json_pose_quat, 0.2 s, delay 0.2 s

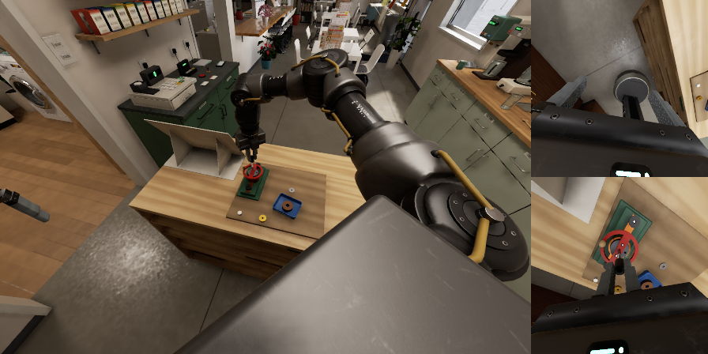R 609 -313 189, 0 0 -100, -11 -99 0, 17. L 549 315 360, 0 0 -100, 0 -100 0, 110. Head -35 49. Camera 114 -44 713, 54 -37 -76, -57 -82 0
{"right": {"position": [0.609, -0.313, 0.189], "rotation": [0.002, -0.998, 0.056, 0.001], "gripper": 0.017}, "left": {"position": [0.549, 0.315, 0.360], "rotation": [0.000, 1.000, 0.000, 0.000], "gripper": 0.110}, "head": [-0.603, 0.863]}

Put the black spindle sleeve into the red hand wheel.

{"right": {"position": [0.608, -0.313, 0.175], "rotation": [0.002, -0.998, 0.057, 0.001], "gripper": 0.000}}
